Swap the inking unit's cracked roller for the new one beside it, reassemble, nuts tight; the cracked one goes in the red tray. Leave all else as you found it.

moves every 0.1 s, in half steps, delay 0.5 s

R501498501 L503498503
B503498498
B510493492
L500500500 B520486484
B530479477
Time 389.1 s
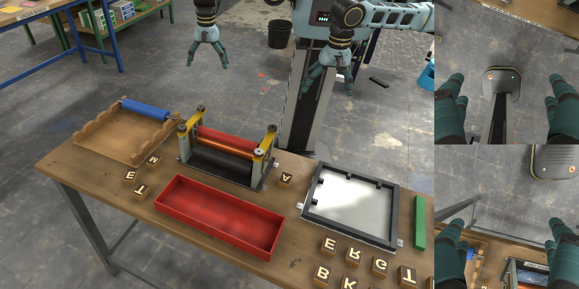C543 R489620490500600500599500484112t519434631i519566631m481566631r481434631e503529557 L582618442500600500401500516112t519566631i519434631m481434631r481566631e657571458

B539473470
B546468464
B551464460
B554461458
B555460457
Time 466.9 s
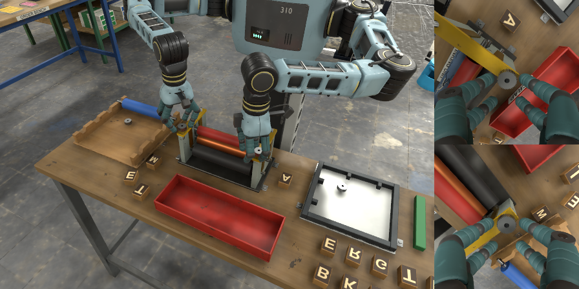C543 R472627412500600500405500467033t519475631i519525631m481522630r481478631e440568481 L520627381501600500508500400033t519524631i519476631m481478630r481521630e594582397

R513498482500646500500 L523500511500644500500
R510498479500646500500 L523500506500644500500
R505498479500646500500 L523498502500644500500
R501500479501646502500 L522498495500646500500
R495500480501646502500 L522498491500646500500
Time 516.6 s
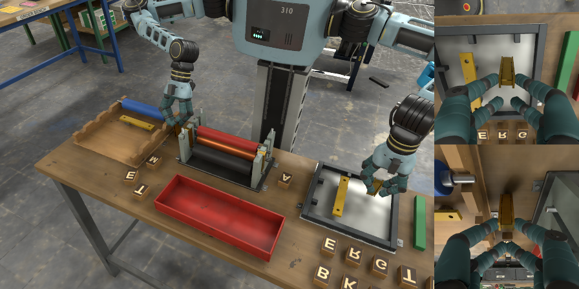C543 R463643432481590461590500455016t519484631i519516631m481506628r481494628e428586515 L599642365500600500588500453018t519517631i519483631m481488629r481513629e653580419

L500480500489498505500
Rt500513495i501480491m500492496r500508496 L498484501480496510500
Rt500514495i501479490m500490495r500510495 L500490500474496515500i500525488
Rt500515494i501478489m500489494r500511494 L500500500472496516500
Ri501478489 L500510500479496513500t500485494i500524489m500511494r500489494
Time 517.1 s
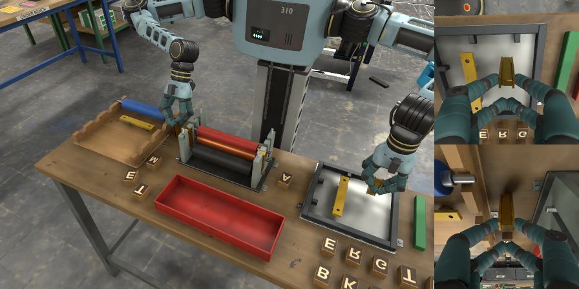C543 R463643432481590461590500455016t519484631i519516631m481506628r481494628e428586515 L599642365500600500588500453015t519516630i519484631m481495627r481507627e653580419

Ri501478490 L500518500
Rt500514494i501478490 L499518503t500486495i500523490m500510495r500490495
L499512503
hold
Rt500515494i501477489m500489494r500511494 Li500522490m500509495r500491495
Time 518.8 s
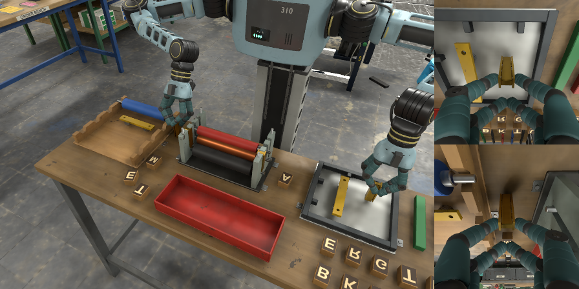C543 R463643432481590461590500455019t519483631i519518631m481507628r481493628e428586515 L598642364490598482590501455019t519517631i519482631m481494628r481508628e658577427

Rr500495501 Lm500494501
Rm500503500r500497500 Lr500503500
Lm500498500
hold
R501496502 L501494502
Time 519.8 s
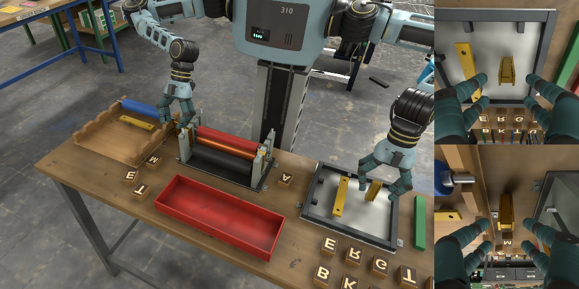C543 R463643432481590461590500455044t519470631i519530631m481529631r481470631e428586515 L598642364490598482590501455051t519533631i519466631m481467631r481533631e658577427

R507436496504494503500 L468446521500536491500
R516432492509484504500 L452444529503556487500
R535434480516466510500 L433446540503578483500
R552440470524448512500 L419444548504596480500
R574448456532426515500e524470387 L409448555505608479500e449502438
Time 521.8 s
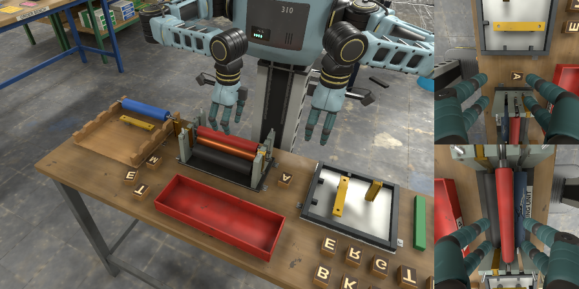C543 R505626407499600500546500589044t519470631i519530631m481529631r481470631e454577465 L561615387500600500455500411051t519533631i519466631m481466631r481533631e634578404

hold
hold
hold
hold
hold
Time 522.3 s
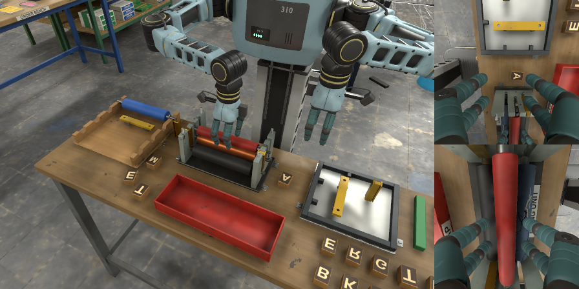C543 R505638407500600500545500590044t519470631i519530631m481529631r481470631e455583465 L561615387500600500455500411051t519533631i519466631m481466631r481533631e634578404

hold
L497498504
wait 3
Rt500506500i500494500m500495500r500506500
Rt500512500i500488500m500489500r500512500
Rt500512500i500488500m500489500r500512500
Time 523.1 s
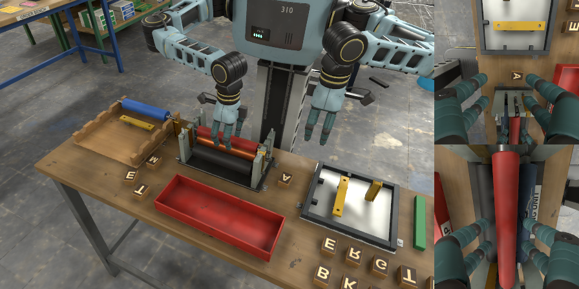C543 R505638407500600500545500590044t519470631i519530631m481529631r481470631e455583465 L561615387500600500455500411051t519533631i519466631m481466631r481533631e634578404

Rt500510500i500489500m500489500r500511500
Rt500507497i500487495m500488496r500512496
Rt500520490i500468483m500469484r500530484
Rt500532480i500454465m500455466r500545466
Rt500533479i500453462m500454464r500547463
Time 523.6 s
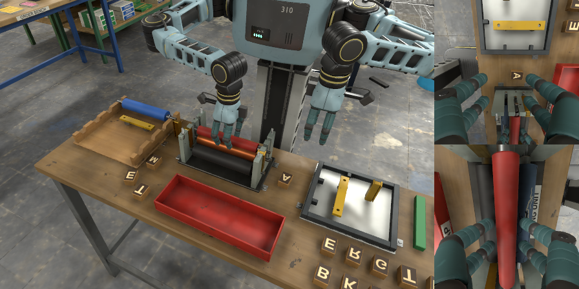C543 R505638407500600500545500590029t519478631i519523631m481523631r481477631e455583465 L561615387500600500455500411051t519533631i519466631m481466631r481533631e633578404

Rt500532480m500454464r500546464
Rt500532481
hold
hold
hold
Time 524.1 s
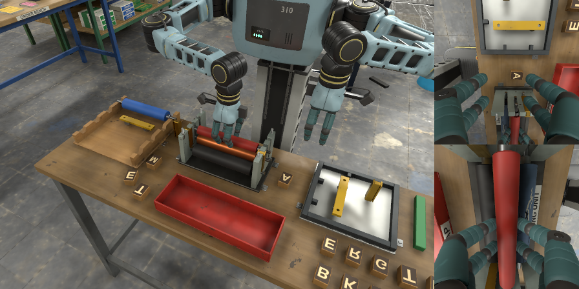C543 R505638407500600500545500590021t519482630i519519631m481519630r481482630e455583465 L561615387500600500455500411051t519533631i519466631m481466631r481533631e633578404

R500496504
hold
R500492504
R499488503
R499480503
R500470504
R500460504
R497450504
R492448506
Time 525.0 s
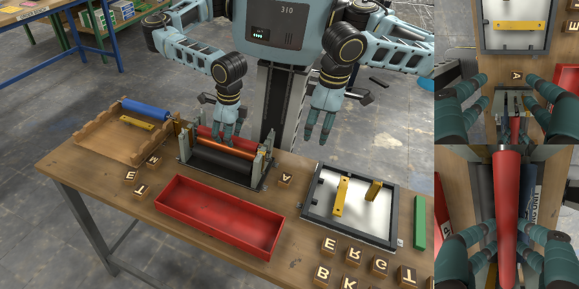C543 R505638407500600500544500590021t519482629i519519631m481519630r481482630e455583465 L561615387500600500455500411051t519533631i519466631m481466631r481533631e633578404

R482452509
R461464515
R439470522
R414474530
R397476536t500531483
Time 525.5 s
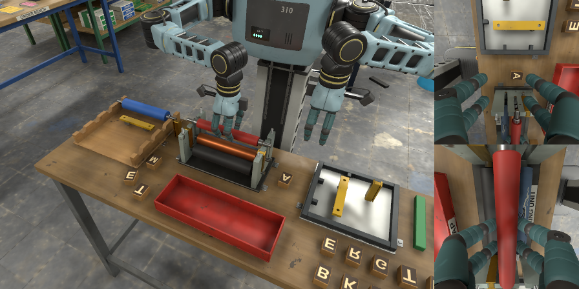C543 R505631407500600500544500590021t519482629i519519631m481519630r481482630e455580465 L561615387500600500455500411051t519533631i519466631m481466631r481533631e633578404

R387482539
R384488540
R382494541
R382498541
R382504541
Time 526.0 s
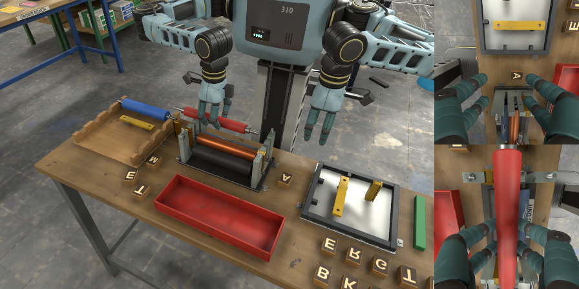C543 R494624410500600500545500589019t519483629i519518630m481518630r481483630e449577470 L561615387500600500455500411051t519533631i519466631m481466631r481533631e633578404

R381508540
R384514540
R384520540
R384526540
R383530539
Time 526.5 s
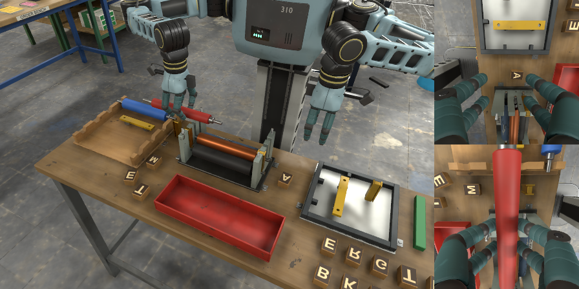C543 R469622419500600500545500590019t519483629i519518630m481518630r481483630e436577486 L561615387500600500455500411051t519533631i519466631m481466631r481533631e633578404

R383536539
R386540540
R399544535
R415546531
R439546522
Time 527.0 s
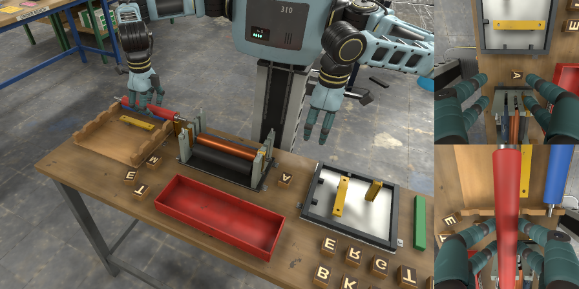C543 R444627427500600500545500590019t519483629i519518630m481518630r481483630e430578501 L561615387500600500455500411051t519533631i519466631m481466631r481533631e633578404

R462548514
R482556509
R496564504
R501560502e502512490
R501550502
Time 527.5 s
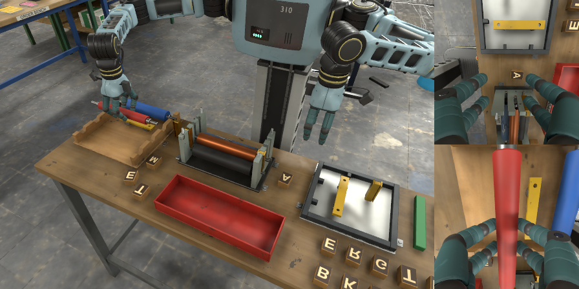C543 R422636435500600500545500590019t519483629i519518630m481518630r481483630e428581511 L560615387500600500455500411051t519533631i519466631m481466631r481533631e633578404

R501532502
R503516501
hold
hold
hold
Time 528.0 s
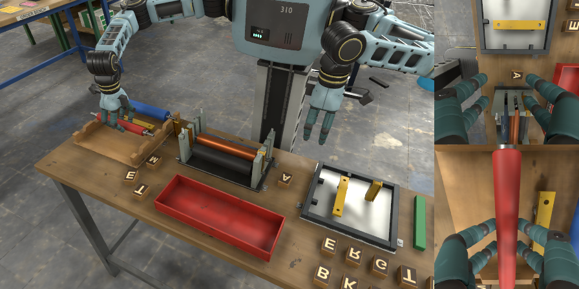C543 R418650436500600500545500590019t519483629i519518630m481518630r481483630e429584512 L560615387500600500455500411051t519533631i519466631m481466631r481533631e633578404

Rt499530484m500455464
hold
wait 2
R504496503
hold
hold
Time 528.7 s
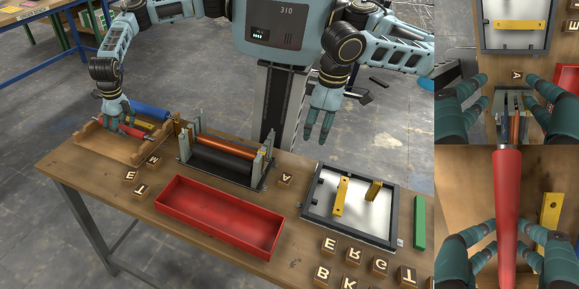C543 R418653436500600500545500590019t519483629i519518630m481518630r481483630e429585511 L561615387500600500455500411051t519533631i519466631m481466631r481533631e633578404

hold
R503498501t500523489i500462475m500462476r500537476
Rt500508497i500485494m500485494r500514494
Rt500499500i500501500m500501500r500499500
R501496502t500497500i500503500m500503500r500497500
Rt500496500i500505500m500505500r500496500
Rt500489501i500511500m500511500r500488500
Rt500488501i500511500m500511500r500487500
Rt500493501i500507500m500507500r500492500
hold
Rm500500501
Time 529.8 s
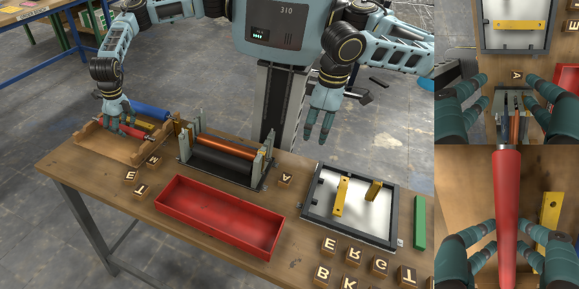C543 R418653436500600500545500590025t518480629i519521631m481521630r481480630e429585511 L561615387500600500455500411051t519533631i519466631m481466631r481533631e633578404

Rr500500501
hold
hold
R501494502
R501490502
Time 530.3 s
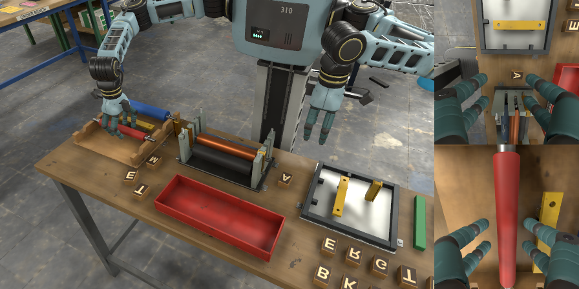C543 R418653436500600500545500590046t518469631i519531631m481531630r481469630e429585511 L561615387500600500455500411051t519533631i519466631m481466631r481533631e633578404

R501478502
R503468501
R503454501
R503444501
R511438499
R522438495
R546440488
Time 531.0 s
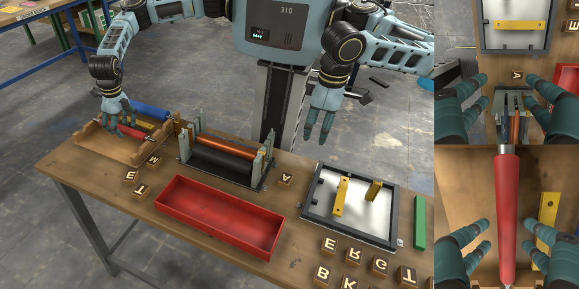C543 R418651436500600500545500590046t518469631i519531631m481531631r481469631e429584511 L561615387500600500455500411051t519533631i519466631m481466631r481533631e633578404

R568440479
R595444470
R616446464
R630452460
R634456460e517486431
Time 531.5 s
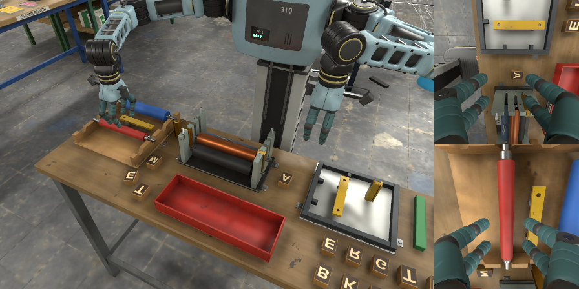C543 R420639435499600500545501589046t518469631i519531631m481531631r481469631e428581512 L561615387500600500455500411051t519533631i519466631m481466631r481533631e633578404

R634464460e522486424
R634470460e528486419
R634478460
R634484460
R632490460
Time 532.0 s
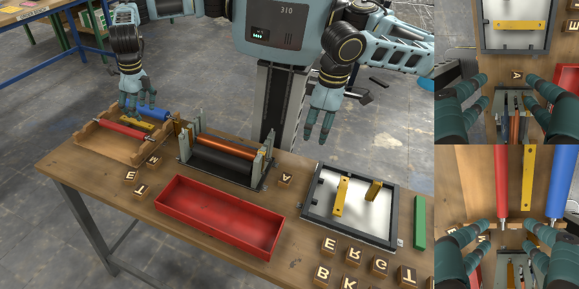C543 R442628428499600500545501589046t518469631i519531631m481531631r481469631e429579505 L561615387500600500455500411051t519533631i519466631m481466631r481533631e633578404

R632496460
R632504460
R631510461
R617518466
R597522471
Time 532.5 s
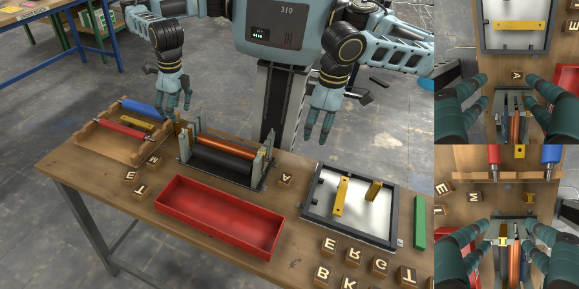C543 R470622418499600500545500589046t518469631i519531631m481531631r481469631e435576488 L561615387500600500455500411051t519533631i519466631m481466631r481533631e633578404

R569530481
R544536489
R522552495
R508568498
R501574502499500498500
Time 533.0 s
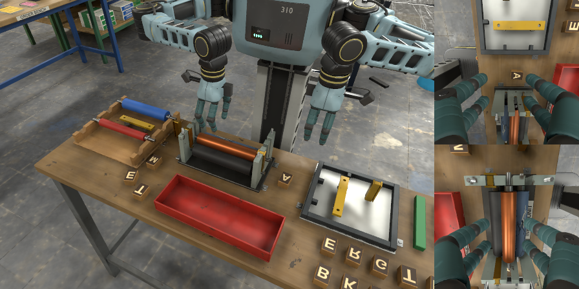C543 R497624409499600501545500589046t518469631i519531631m481531631r481469631e448577470 L561615387500600500455500411051t519533631i519466631m481466631r481533631e633578404

R499568503
R499554503
R499540503
R499524503
R497514504
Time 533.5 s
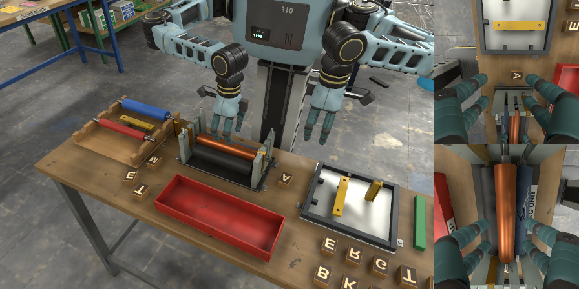C543 R505635407499600500545500590046t518469631i519531631m481531631r481469631e455581464 L561615387500600500455500411051t519533631i519466631m481466631r481533631e633578404

hold
hold
hold
R499504503t500504501i500496501m500495500r500505500
Rt500511501i500489501m500488500r500512500
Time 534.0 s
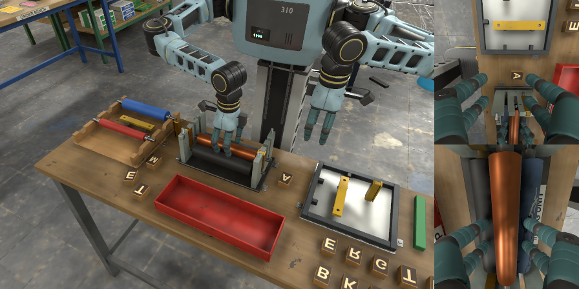C543 R505645407500600500545500590046t518469631i519531631m481531631r481469631e455586465 L561615387500600500455500411051t519533631i519466631m481466631r481533631e633578404

Rt500512500i500488500m500488500r500512500
Rt500513500i500487500m500487500r500513500
Rt500506498i500492497m500492497r500508497
Rt500519492i500471486m500470486r500530486
Rt500531482i500454469m500454469r500546469
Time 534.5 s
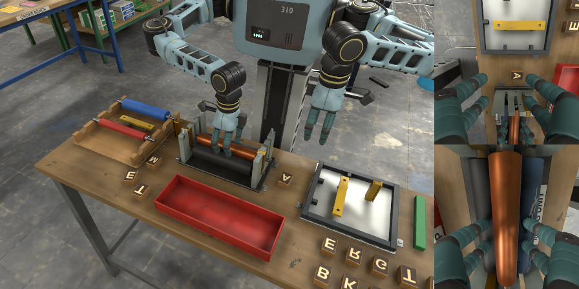C543 R505645407500600500545500589043t518471631i519530631m481530631r481470631e455586465 L561615387500600500455500411051t519533631i519466631m481466631r481533631e633578404

Rt500536479i500450463m500450463r500550462
Rt500535480
Rt500534481r500549463
Rm500451463
hold
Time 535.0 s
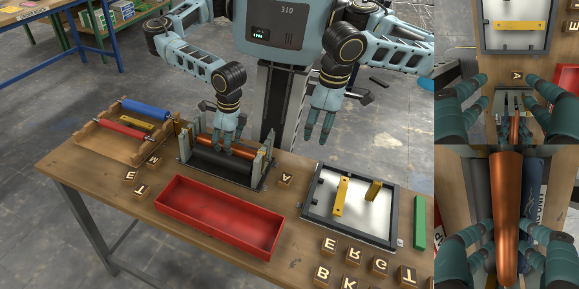C543 R505645407500600500545500590029t518477631i519522631m481522631r481477631e455586465 L561615387500600500455500411051t519533631i519466631m481466631r481533631e633578404

R500502504
hold
hold
R500498504
R500490504
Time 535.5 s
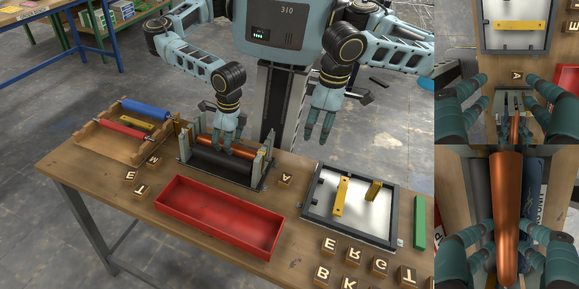C543 R505645407500600500545500589028t518478630i519522631m481522631r481478631e455586465 L561615387500600500455500411051t519533631i519466631m481466631r481533631e633578404

R500476504
R500456504
R499432503
R499414503
R499390503
R499378503
R491396504
R483426506
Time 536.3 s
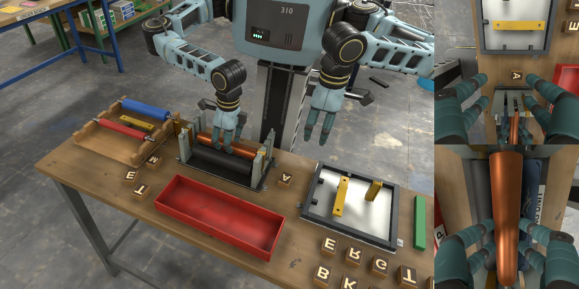C543 R505642407500600500545500589028t518478630i519522631m481522631r481478631e455585465 L561615387500600500455500411051t519533631i519466631m481466631r481533631e633578404

R460454509
R438468511
R410476516
R391482519
R378488521
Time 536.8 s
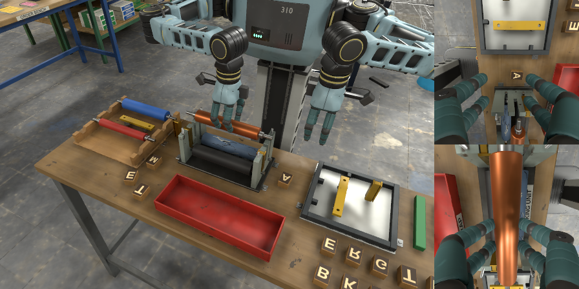C543 R505621407500600500545500589028t518479630i519522631m481522631r481478631e455576464 L561615387500600500455500411051t519533631i519466631m481466631r481533631e633578404

R374492521
R372498522
R372504522
R372512522t500533482i500451463m500451462 L495486507
R374516521 L486474512496500502500
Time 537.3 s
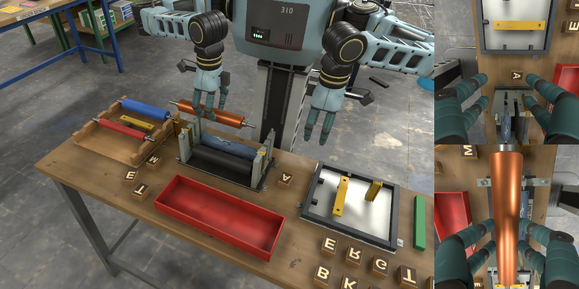C543 R491615409500600500545500590028t518479630i519522631m481522631r481478631e447573471 L561615387500600500455500411051t519533631i519466631m481466631r481533631e633578404

R374522521 L468468521493500504500
R374528521 L450476530489500505500
R374534521 L427490541486500507500e447492475
R374540521 L409502550480500510500e433492473
R374546521 L398516556479500511500
